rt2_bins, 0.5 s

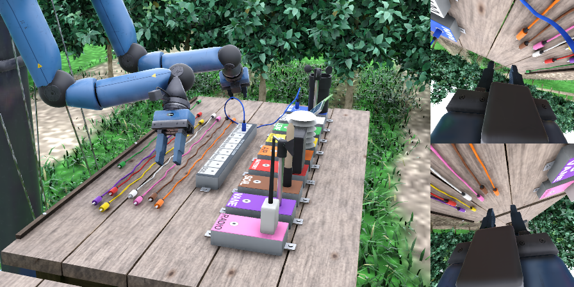R 519 -239 100, 10 -66 -75, 99 -4 16, 36. L 527 409 106, -4 71 -70, -95 -24 -19, 36. Base. Camera 971 -1377 582, -27 90 -34, 96 29 1

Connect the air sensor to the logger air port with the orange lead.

0 122 92 101 84 159 139 157 114 119 97 154 169 94 157 128 128 128
